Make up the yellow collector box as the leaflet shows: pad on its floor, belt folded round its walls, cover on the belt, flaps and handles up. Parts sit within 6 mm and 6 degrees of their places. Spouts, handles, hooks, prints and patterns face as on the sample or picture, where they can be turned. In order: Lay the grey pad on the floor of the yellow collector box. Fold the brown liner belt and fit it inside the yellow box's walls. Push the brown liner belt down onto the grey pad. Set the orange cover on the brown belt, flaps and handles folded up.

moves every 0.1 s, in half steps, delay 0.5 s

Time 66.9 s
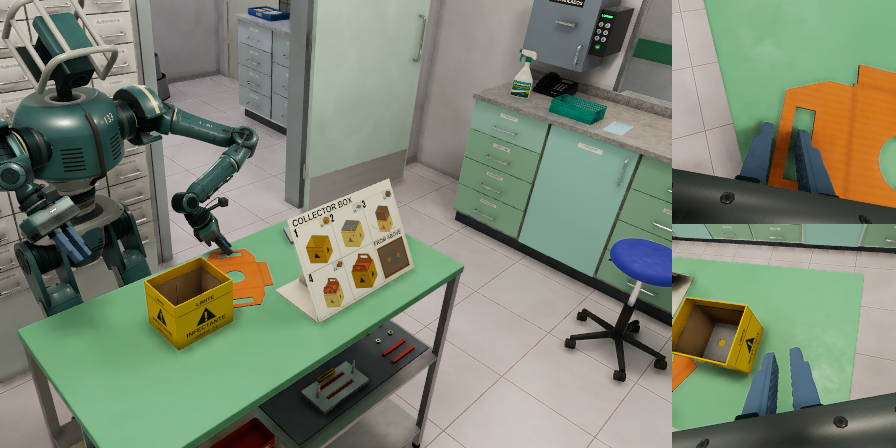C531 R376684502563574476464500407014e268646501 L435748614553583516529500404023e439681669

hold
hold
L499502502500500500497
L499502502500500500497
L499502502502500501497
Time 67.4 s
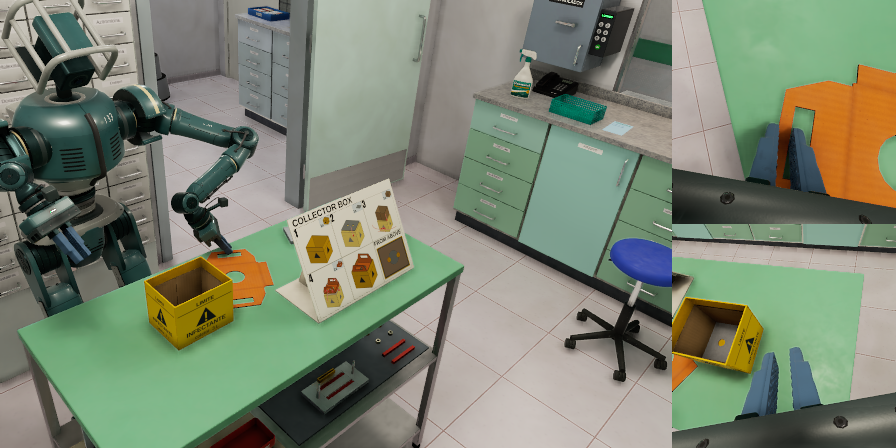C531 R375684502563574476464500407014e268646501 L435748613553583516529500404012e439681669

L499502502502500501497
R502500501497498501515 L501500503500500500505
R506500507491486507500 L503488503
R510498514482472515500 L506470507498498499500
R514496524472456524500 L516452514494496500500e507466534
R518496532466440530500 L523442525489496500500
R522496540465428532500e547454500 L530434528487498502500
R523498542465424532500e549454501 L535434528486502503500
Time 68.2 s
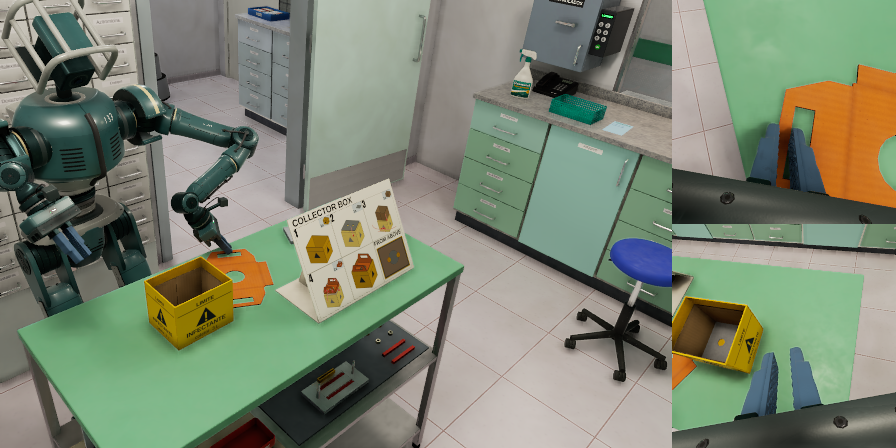C531 R376684503562575476468497405023e269645501 L435747614553583516529500404012e439681669

R522496540466422528500e551462501 L534436519487508506500
R522498540469418527500e551470501 L531438507488516509500
R522498540470416525500e550474503 L525440490490526509500
R522500540470416525500e554478503 L518442475492534510500
R520498539473416522500e554480505 L509448457497544509500
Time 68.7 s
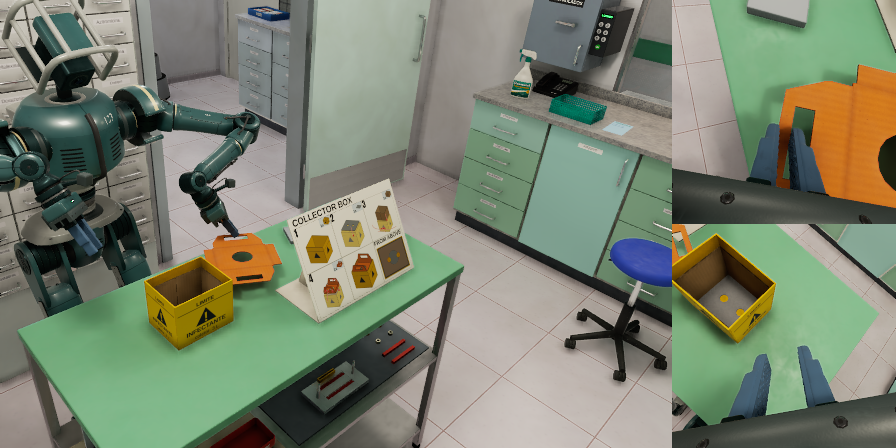C531 R381683512553584485526467409029e280635501 L441732620552585508530491405012e439671684

R518500538475414521500 L500452441499552508500
R517500536476412519500 L492456423499562508500
R517500536476412519500 L485458407500572506500
R517500534479414518500e556490510 L478462396503580503500
R517500534481414517500e553492511 L473466388504584501500
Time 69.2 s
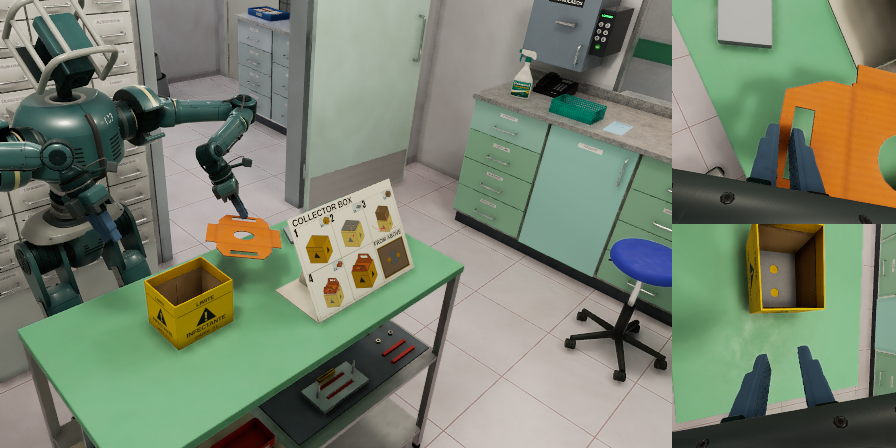C531 R386682522540592496585462465029e294628502 L447716616544589489505485401012e435662696

R516502531484416515500e552496510 L469470382503588499500
R515502529484420513500e550498510 L465474381499588496500
R513500528487422512500e547500511 L463476380498586495500
R511500528489426513500 L462480384498584495500
R511502523490430511500 L463482386495582496500
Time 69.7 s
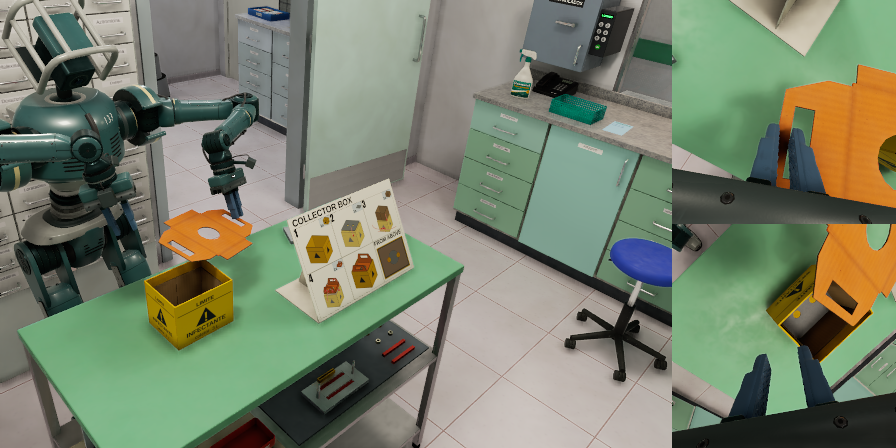C531 R391682531526597502590476537029e305626503 L443706594527591469450486415012e438659688

R511502521491434512500 L464482389491580495500
R510502521494438511500 L464482393489576496500
R508504520494442511500e533502514 L466482396487574495500
R507506515495450509500e529500513 L468482397482570496500
R506510513497458508500e524504509 L470482402481562495500
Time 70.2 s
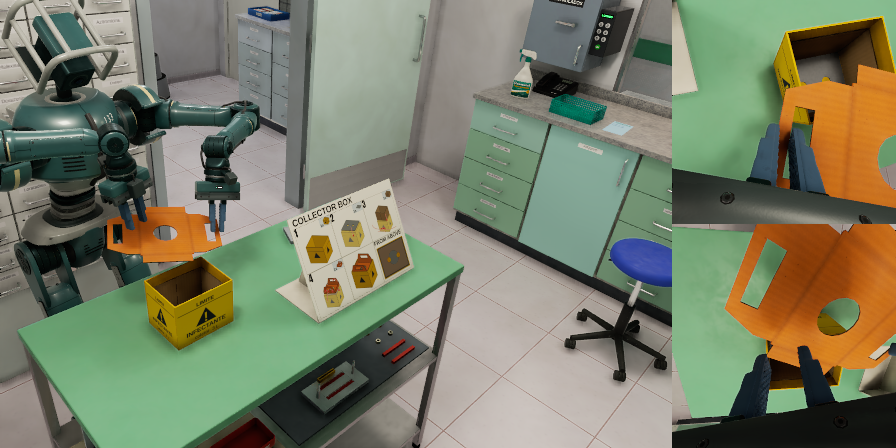C531 R394682538512599503545492589029e318626506 L434700563500590457404488475012e442657663

R505512508499472504500 L478482420481548495500
R503512503499486502500 L487486442484532496500
R501506503 L494492470492516499500
hold
hold
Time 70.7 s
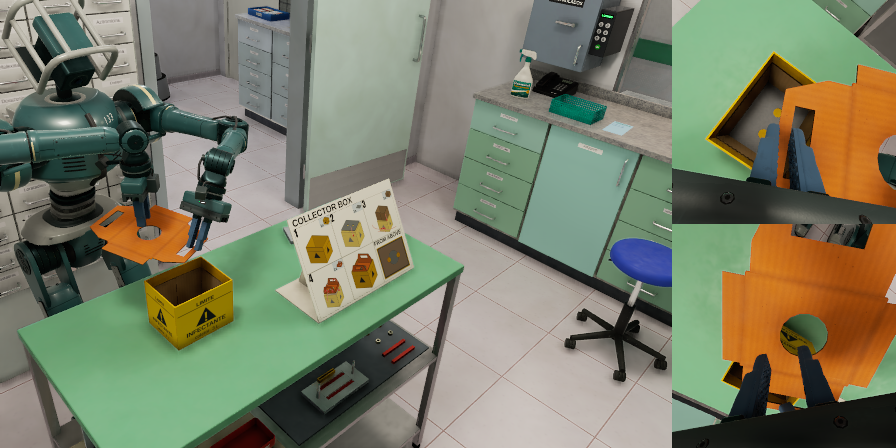C531 R397684544501600500491500600029e329627510 L424694532471585455412495547012e434660630

L502500501
hold
R499504497
R501518498
R503532499
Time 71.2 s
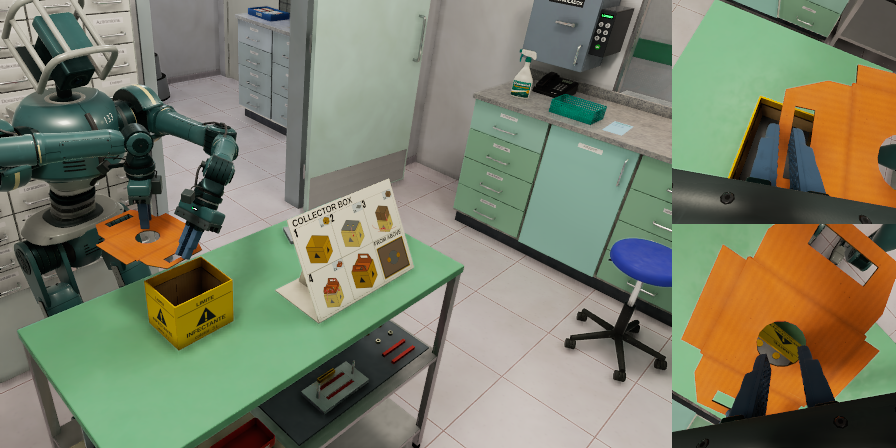C531 R397686544500600500484500599029e330628510 L422692524466582454420500560012e429661622

R503540497502502501500
R501538496
R501534498501502498500
R500528500
R500516500
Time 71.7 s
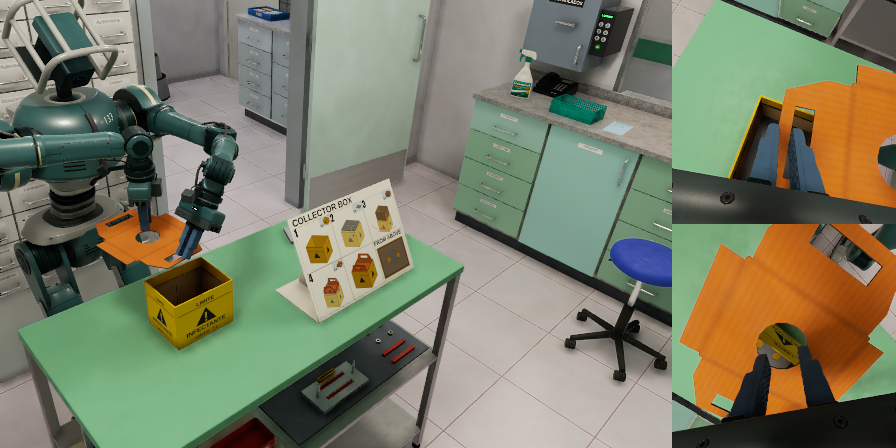C531 R397689544500600500485500599029e331630509 L422692524466582454420500559012e429661622

hold
hold
R500498500500500500518 L500498500
R500496500 L500496500
R500496500 L500496500
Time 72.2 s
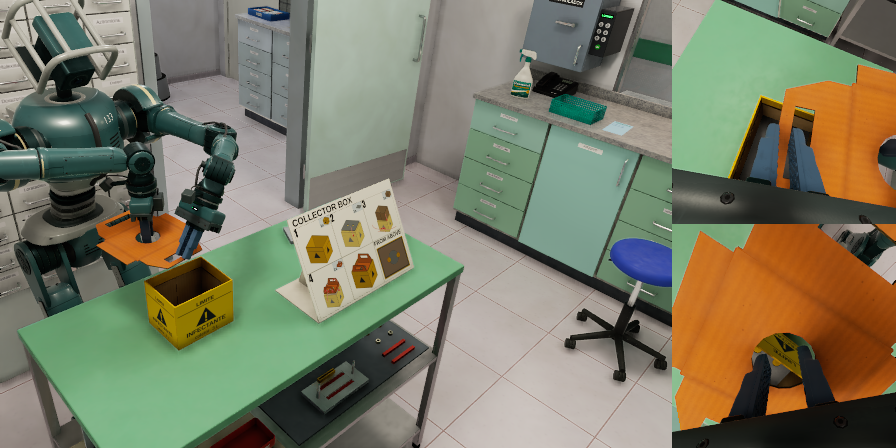C531 R397697544500600501486499599029e331634508 L423692524466582454419500559012e429661622

hold
hold
hold
hold
hold
hold
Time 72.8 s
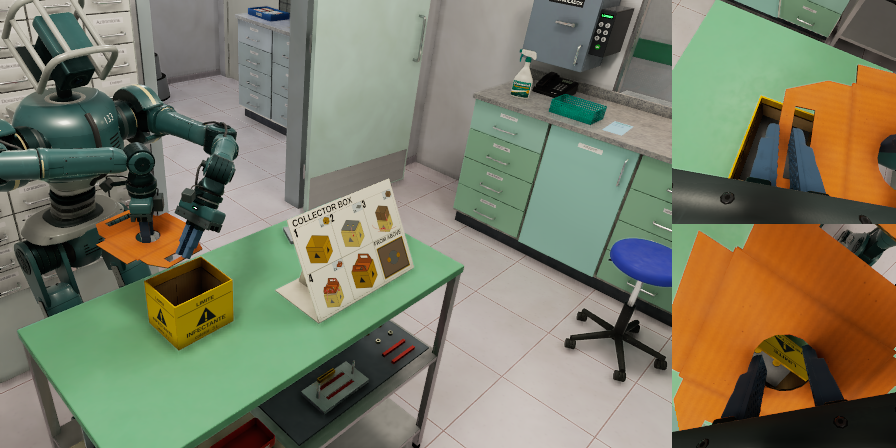C531 R397697544500600501486499599039e331633508 L423692524466582454419499559012e429660622

hold
L500500500498500499511
hold
L500500500500500500500
hold
L500494500
L500482500
L500476500
L500484500
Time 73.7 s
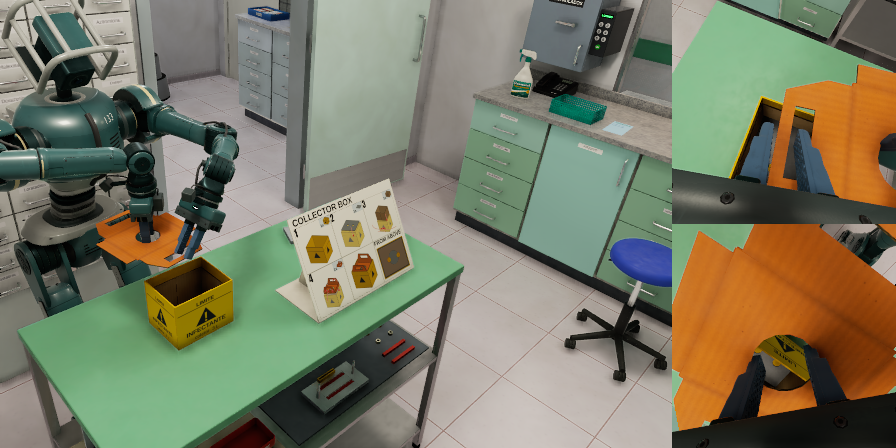C531 R397697544500600501486499599040e331633508 L423692524466582454419500559023e429660622

hold
hold
hold
hold
hold
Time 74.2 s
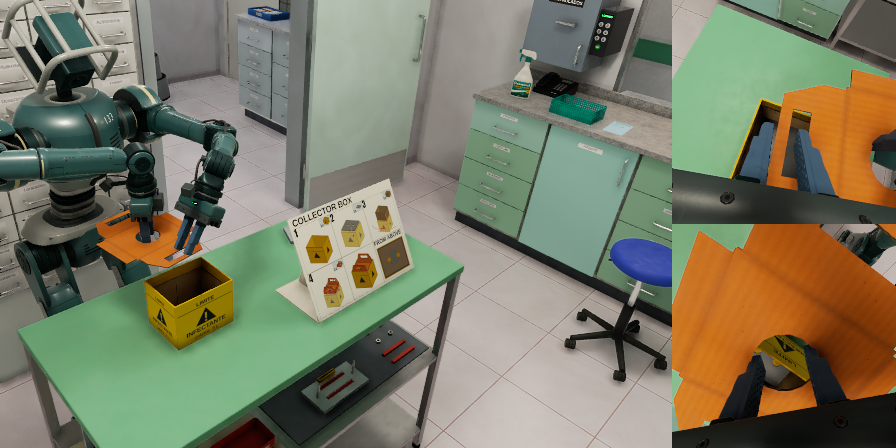C531 R397697544500600501486499599040e331633508 L423688524466582454420500559023e429658622

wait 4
R498502499500502500500 L505494521499498502540
R494504498500504500500 L511488545497496503540
R492506497500508500500 L516482574493492506540
R491508497499512502500 L516482595491490507540
R491508495497514501500 L515486612490488509540
R493506495497514501500 L506494617490488511540
R495502496498514499500e495490502 L491508618489486513540
R497500497498516499500 L477524615488484515532e503528648
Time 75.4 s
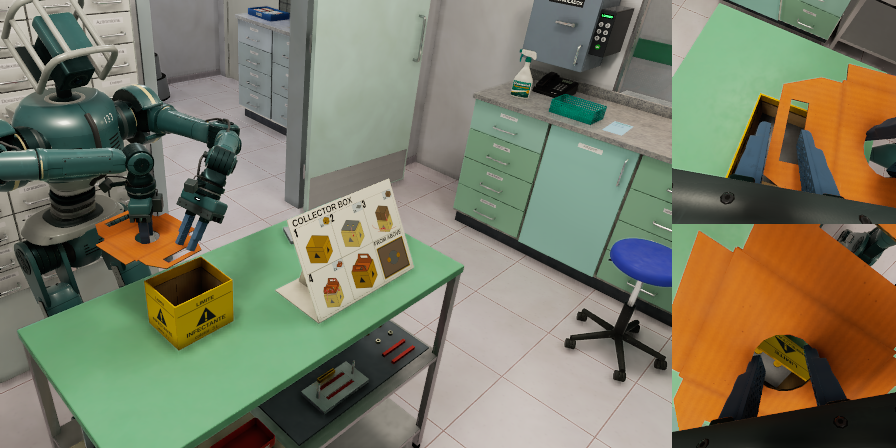C531 R396697543500600501488499599040e331634508 L424687530466581452418500558037e435660632

R502496501500518500500 L465538607486484514500
R506492502499518502500 L455550599487484512500
R508490503500518500500 L446560589487482512500
R507490505500520500500 L442564577489482513500
R507490509501524498500 L443562552489484513500
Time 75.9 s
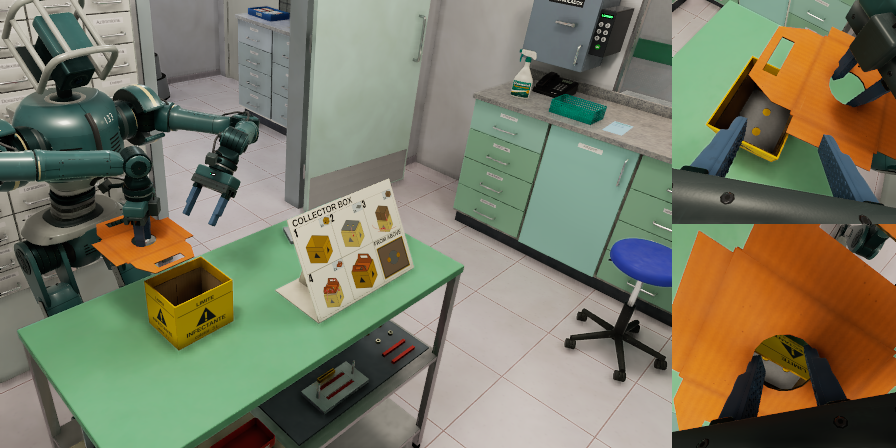C531 R395699542500600499499501600040e330633507 L425685557466573441413498548077e441665661

R507490511503524499500 L450552520490486511500
R506494507502516501500 L463532472493492508500
L477512434
L486504427501500503500
L493502444
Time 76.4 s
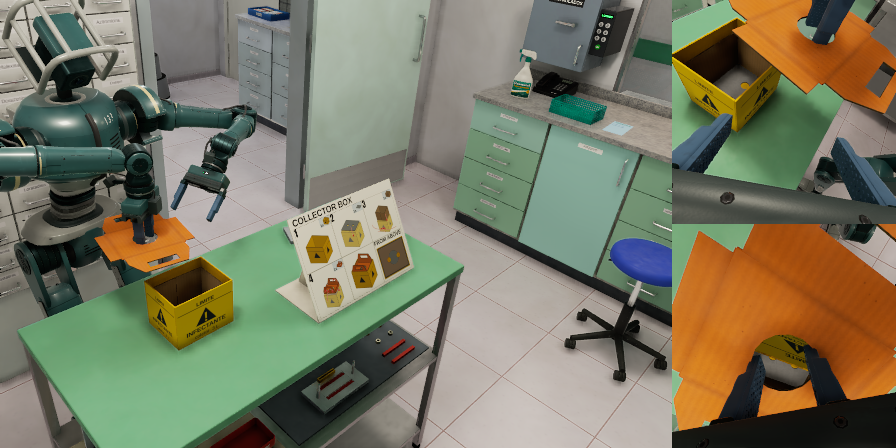C531 R396697543499600499519501598040e331631509 L412700583470561426406492532100e432673700

L496500471
L499500491
hold
hold
hold
